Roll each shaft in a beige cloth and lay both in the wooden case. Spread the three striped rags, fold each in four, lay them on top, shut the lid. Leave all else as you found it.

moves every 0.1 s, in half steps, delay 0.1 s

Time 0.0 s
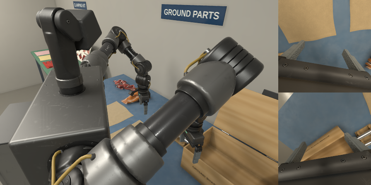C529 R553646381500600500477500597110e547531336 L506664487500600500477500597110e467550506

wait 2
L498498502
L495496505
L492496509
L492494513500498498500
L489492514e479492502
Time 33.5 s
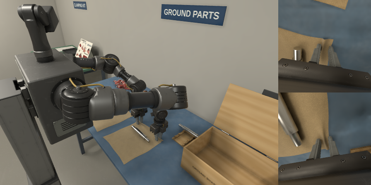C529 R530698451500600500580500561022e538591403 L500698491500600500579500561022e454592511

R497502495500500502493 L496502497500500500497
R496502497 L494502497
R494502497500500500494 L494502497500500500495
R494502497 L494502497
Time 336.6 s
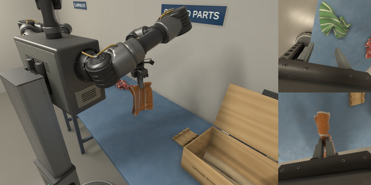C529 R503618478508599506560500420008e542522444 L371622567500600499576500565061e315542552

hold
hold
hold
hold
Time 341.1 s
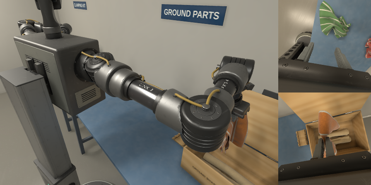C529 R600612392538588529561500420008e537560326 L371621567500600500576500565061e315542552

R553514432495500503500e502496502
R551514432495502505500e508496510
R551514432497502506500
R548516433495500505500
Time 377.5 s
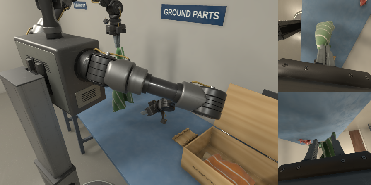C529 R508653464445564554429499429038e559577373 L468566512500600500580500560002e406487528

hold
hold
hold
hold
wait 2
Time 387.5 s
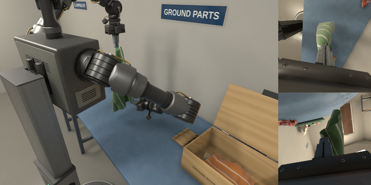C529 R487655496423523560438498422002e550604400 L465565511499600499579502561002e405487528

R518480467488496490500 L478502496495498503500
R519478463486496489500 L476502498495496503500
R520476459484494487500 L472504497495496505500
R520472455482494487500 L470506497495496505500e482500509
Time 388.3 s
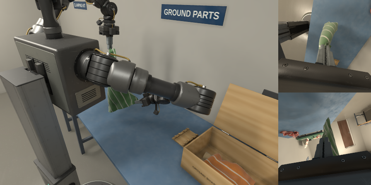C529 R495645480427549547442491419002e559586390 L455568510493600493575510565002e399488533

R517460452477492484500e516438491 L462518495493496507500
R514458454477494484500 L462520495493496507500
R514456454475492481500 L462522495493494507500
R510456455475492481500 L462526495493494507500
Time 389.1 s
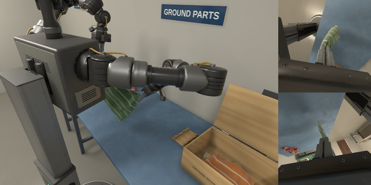C529 R500628461439576521445478419002e564563389 L440577508485597483569523568002e392495543

R496460467475492481500 L460542495495494507500
R493460468475492481500 L460546495495494507500
R489464472475494483500 L462548495493496507500
R486466475475494483500 L464550496493496505500e487534526
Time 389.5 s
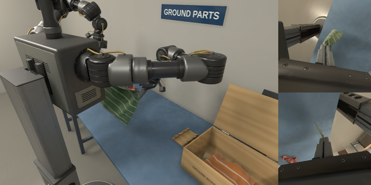C529 R500620454449586505445472421002e564554395 L432586507481596479565528570002e389502549

R486470477477494484500 L464550496495494505500
R485472481478494484500e489452561 L466552496495494505500
R483474481478494486500e485446560 L468552496495496505500
R480478484480494486500e481440562 L470552497495496505500
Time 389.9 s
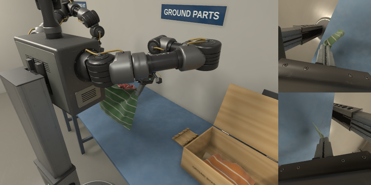C529 R497614450459591490445467424002e563546406 L425597506479594474562534571002e388509554

R480482488482494487500e479450559 L472550497495496505500
R479484490484494489500e478458557 L472546497495496505500
R481486493484496489500e476462555 L476544496495498503500
R483488493485498491500e478462545 L480540496497498504500
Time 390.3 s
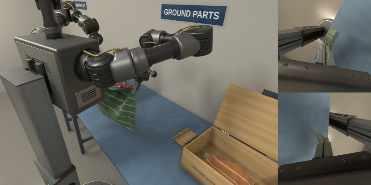C529 R493611448468592478444462426002e559535418 L420606506476592470559538571002e387518558

R485490495489498492500e477470541 L482536497497498504500
R487492496491498494500e480476533 L486530498498496502500
R489494496493498495500e483486529 L486526498
R490496498494498497500 L492518499
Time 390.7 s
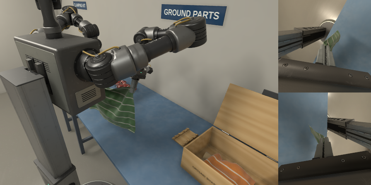C529 R490609447473592470443460428002e554529426 L416614505475592468557540572002e387524561

R494498499496498499500 L494510499500500502500
R498500500
hold
hold
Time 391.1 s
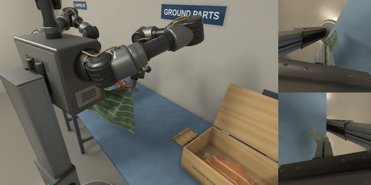C529 R489609447474591468444459428002e553528429 L415616505475591468557541572002e387526562

hold
hold
hold
hold
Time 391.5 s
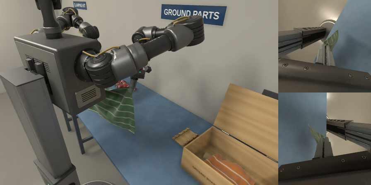C529 R489609447474591468444459428002e553528429 L415615505475591468557541572002e387526562

L498500500
hold
hold
L500500500
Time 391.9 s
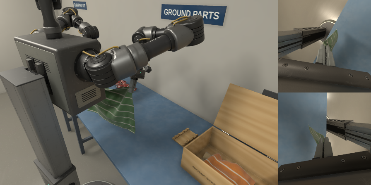C529 R489609447474591468444459428002e553528429 L415615505475591468557541572002e387526562

hold
hold
hold
hold
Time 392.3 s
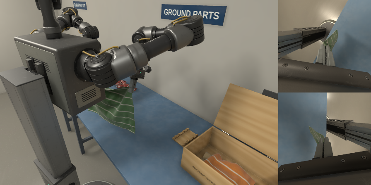C529 R489609447474591468444459428002e553528429 L415616505475591468557541572002e387526562

hold
hold
hold
hold
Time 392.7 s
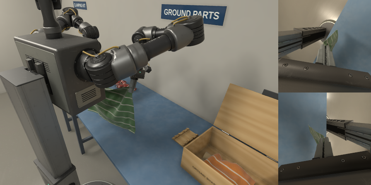C529 R489609447474591468444459428002e553528429 L415616505475591468557541572002e387526562

hold
hold
hold
hold
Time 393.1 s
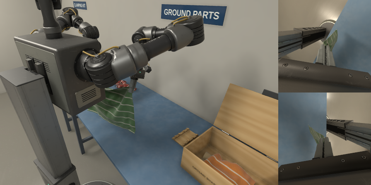C529 R489609447474591468444459428002e553528429 L415616505475591468557541572002e387526562

hold
hold
hold
R500506500e500506502 L500506500e498506500
R500520500e500520502 L500520500e498520500
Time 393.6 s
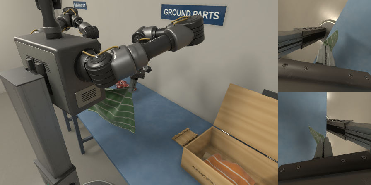C529 R489609447474591468444459428002e553528429 L415616505475591468557541572002e387526562

R498538500e500538502 L500538500e498538502
R500552500e500550502 L500552500e500552502
R500558500e501556504 L500558500e502556502
R500554500e502554502 L500554500e502552502
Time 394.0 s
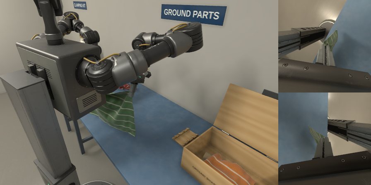C529 R489617447474591468443459428002e553535430 L415624505475591468557541572002e387533562

R500546500e500548502 L500548500e500546500
R500536498e498540498 L498538500e496540499
R498520498e499524496 L498522500e492524499
hold
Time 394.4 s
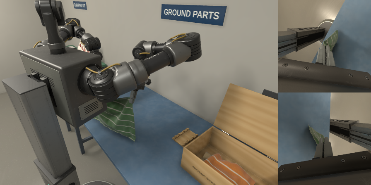C529 R489626447474591468444459428002e553544430 L415633505475591468557541572002e387543562

L500500498
R500500500
hold
hold
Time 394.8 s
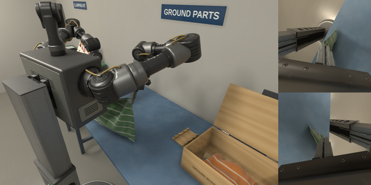C529 R489626447474591468444459428002e553545429 L415633505475591468557541572002e387544562

hold
hold
hold
hold
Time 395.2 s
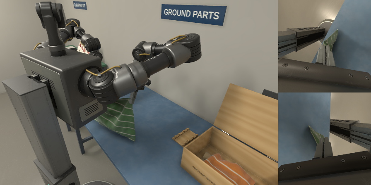C529 R489626447474591468444459428002e553546429 L415633505475591468557541572002e387544562

hold
hold
hold
hold
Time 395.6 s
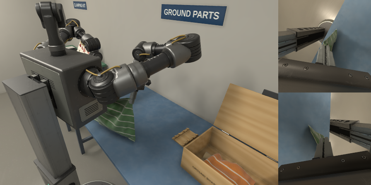C529 R489626447474591468444459428002e553546429 L415633505475591468557541572002e387544562

hold
hold
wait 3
R511506508 L502504513
R524514514500500498500 L508510524
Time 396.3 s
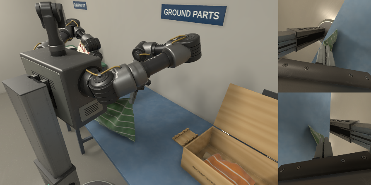C529 R489626447474591468444459428002e553546429 L415633505475591468557541572002e387544562

R533524522e500502502 L512520535
R534530528500500498500e494496509 L518526538
R533536532502500498500e494504513 L520534538502500498500
R532542536503500496500e499516516 L522538534505500497500
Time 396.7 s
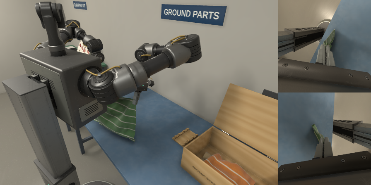C529 R494630451475591468443459428002e553546430 L417636511475591468557541571002e386546563

R531546534505500497500 L523540532505500495500
R528548536505500497500 L525542533505498495500
R528546536505500497500 L527544533505498495500
R526546535503500496500 L525544531507500497500
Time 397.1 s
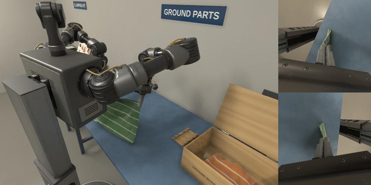C529 R501639458477593470443462427002e552551433 L422644518477593470557538573002e389551563

R528546536505500497500 L525544533507500497500
R526548535505500497500 L525542533505500497500
R529546534505500497500 L525542533505500495500
R527548533505500497500 L525544533505500495500
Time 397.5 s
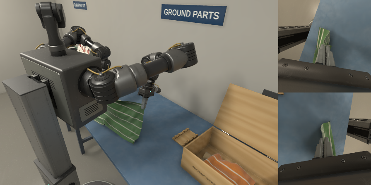C529 R506648465478594472442465427002e552557437 L427653524479594473558534574002e392557564

R528546536505500497500 L525544533505500495500
R528548536505500497500e490522523 L527544531505500497500e521518498
R528548536503500496500 L527542531507500497500e523520496
R528546536505500497500 L525542533507500497500e519524497
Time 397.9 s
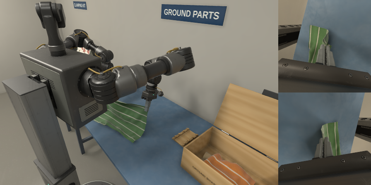C529 R512658472480595475441468426002e550562441 L432662531482595476559530575002e396562563

R528546536505500497500e493538517 L525542533505500495500e513528498
R528546536505500495500 L525544533505500495500e517526495
R526546535 L525542533505500495500
R528546536505500497500 L525544533505500497500
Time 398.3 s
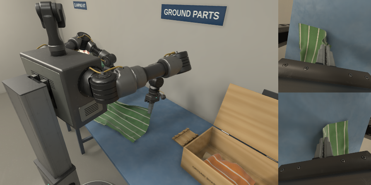C529 R517667479482596477441471425002e548569446 L437670537484596479560526576002e399567562

R528548536505502497500 L525542533505500497500
R528546536505502497500 L525542531507498497500
R527548533505500497500 L525542531507498495500
R529546534505500495500 L525544531507500495500
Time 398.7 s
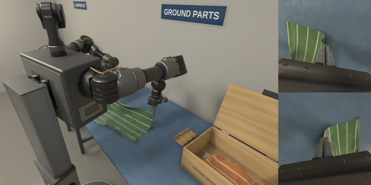C529 R523677486484596479440473425002e545575450 L442679544486597482560523576002e404573561

R526546535505500495500 L525542533507500495500
R526542535505500497500 L523538531507500495500e508536491
R523538531505500497500 L521532528507500493500e499536496
R521532528507500495500 L518528524510500492500e498526498
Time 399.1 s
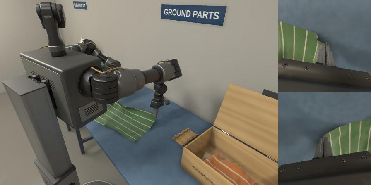C529 R528686493486597481440476424002e540582455 L447687550489598486561518577002e407580559

R520528524507500493500 L518526524512500490500
R520524524509500494500 L518522522512500490500
R518524524509500494500 L517520519512500492500
R518522522507500493500 L515518517510500492500
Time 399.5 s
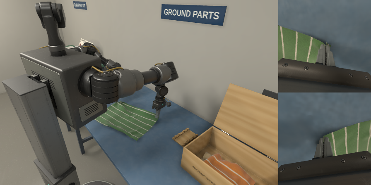C529 R532692498489598486439482423002e537586458 L451693555494600493562509578002e407584559

R515516519505500495500 L511516516507500493500
R510512514 L510512514505500495500
R508510514502500498500 L510510512505500497500
R510508514502500498500 L510508510505500497500
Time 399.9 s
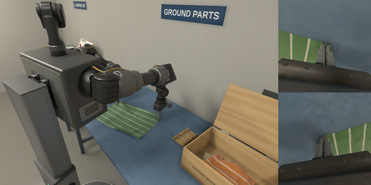C529 R535695502492599489438486422002e535589459 L453696558499600498562503579002e407587558

R508506510 L507506507
R503502505502500498500
R500500500
hold
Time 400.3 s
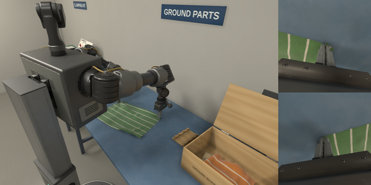C529 R537697504493599490438488422002e533591461 L455697560500600500562500579002e408588558

hold
hold
B505500500
B518500500
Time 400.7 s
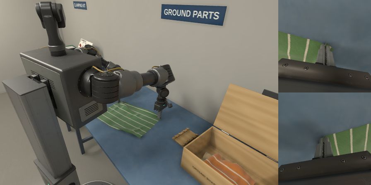C529 R537697504493599491438488422002e533591460 L455697560500600500562500579002e408588558

B532500500
B542500500
B542500500
B531500500
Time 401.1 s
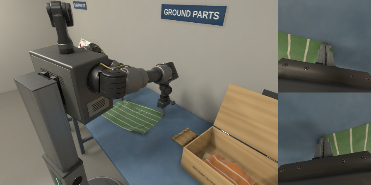C529 R545696514493599491438488422002e540591469 L463697570500600500562500579002e415588566

B515500500
hold
hold
hold
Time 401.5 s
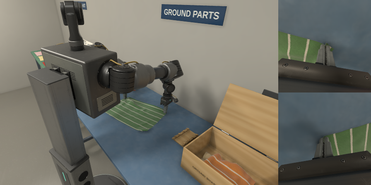C529 R550697520493599490438488422002e546590475 L468697576500600499562501578002e419587573

hold
hold
hold
hold
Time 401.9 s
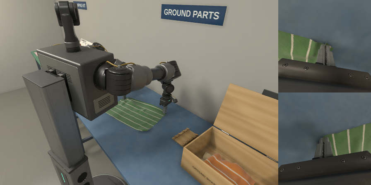C529 R549697518493599491438488422002e545591475 L467697575500600500562500579002e420588573

hold
hold
hold
hold
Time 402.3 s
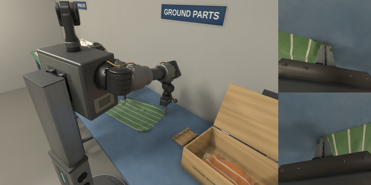C529 R548696518493599491438488422002e545591475 L466697574500600500562500579002e420588573

hold
hold
hold
L498502500
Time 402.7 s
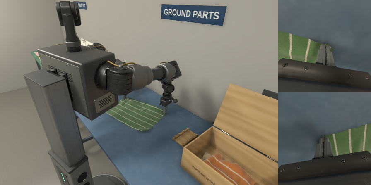C529 R549697518493599490438488422002e545591475 L467697575500600500562500579002e420588573

R500500500500500500510 L500506500500500500510
R502500502500500500507 L504506503500500500507
R503500505500500500512 L505504505500500500507
R505500507 L505504507
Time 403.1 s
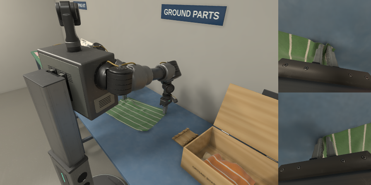C529 R549696519493599491438488422008e545591475 L467698575500600500562500579012e420588573

R505502507500500500511 L505504507500500500510
R505502507 L505504507
R505500505500500500506 L505504507500500500517
R505500505 L505504507
